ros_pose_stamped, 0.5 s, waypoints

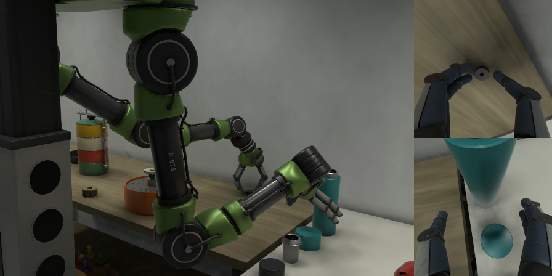R 543 -368 887, 66 -9 -74, -14 -99 0, 126, tips 0 -75 146, 12 74 147, -12 74 147. L 743 -51 824, 0 0 -100, 70 -71 0, 37, tips 0 27 145, 12 -26 146, -12 -27 146. Base. Camera -544 -795 1322, 79 58 -21, 59 -81 2
right_pose: {position: {x: 0.5427, y: -0.3678, z: 0.8867}, orientation: {x: 0.931, y: -0.064, z: 0.358, w: 0.024}}
right_gripper: {position: 0.1261}
right_thumb: {thumb_x: 0.0000, thumb_y: -0.0749, thumb_z: 0.1456}
right_index: {index_x: 0.0115, index_y: 0.0736, index_z: 0.1467}
right_middle: {middle_x: -0.0115, middle_y: 0.0736, middle_z: 0.1467}
left_pose: {position: {x: 0.7431, y: -0.0507, z: 0.8239}, orientation: {x: 0.926, y: 0.378, z: -0.001, w: 0.001}}
left_gripper: {position: 0.0368}
left_thumb: {thumb_x: 0.0000, thumb_y: 0.0271, thumb_z: 0.1450}
left_index: {index_x: 0.0115, index_y: -0.0264, index_z: 0.1463}
left_middle: {middle_x: -0.0115, middle_y: -0.0271, middle_z: 0.1461}
base: {forward: 0.0000, left: 0.0000, turn_left: 0.000}

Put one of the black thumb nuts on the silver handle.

right_pose: {position: {x: 0.5423, y: -0.3678, z: 0.8867}, orientation: {x: 0.931, y: -0.064, z: 0.358, w: 0.024}}
left_pose: {position: {x: 0.7427, y: -0.0502, z: 0.8174}, orientation: {x: 0.926, y: 0.378, z: -0.001, w: 0.001}}
left_gripper: {position: 0.0179}
left_thumb: {thumb_x: 0.0000, thumb_y: 0.0139, thumb_z: 0.1456}
left_index: {index_x: 0.0115, index_y: -0.0131, index_z: 0.1470}
left_middle: {middle_x: -0.0115, middle_y: -0.0148, middle_z: 0.1467}
base: {forward: 0.0001, left: 0.0000, turn_left: 0.000}
